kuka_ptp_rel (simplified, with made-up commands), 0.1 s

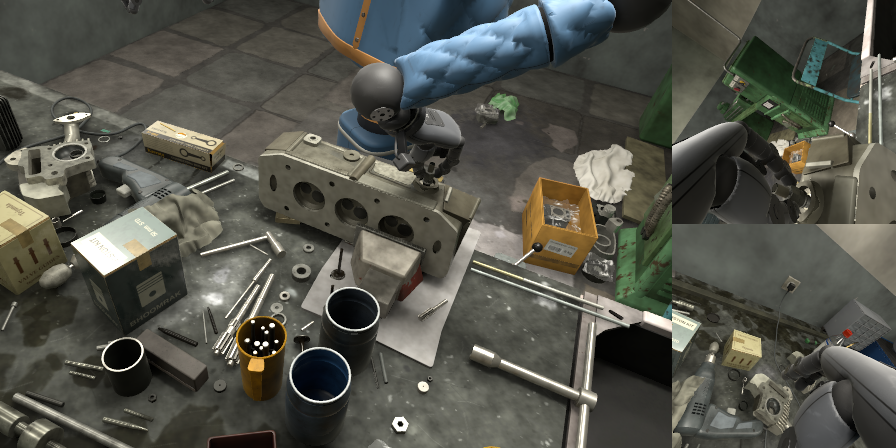R joints 106 0 -106 85 -112 74 -89, 524 79 366, 0 0 -100, 100 0 0, 96, tips 17 -13 122, 29 106 123, 6 107 125, -18 107 121. L joints 72 76 -103 106 -75 100 16, 220 421 183, -20 -23 -95, 97 -17 -17, 2, tips 15 -35 123, 25 -61 125, 6 -45 63, -14 -43 56. Torso joints 504. Camera 712 892 647, -42 -61 -68, -87 49 9

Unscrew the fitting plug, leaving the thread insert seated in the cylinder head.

L: PTP_REL {A1 -1.21, A2 2.65, A3 0.81, A4 -1.41, A5 4.75, A6 -3.92, A7 3.43}
L: GRIP(0.0)
L: SET_index({index_x 0.0, index_y 1.1, index_z 0.0})
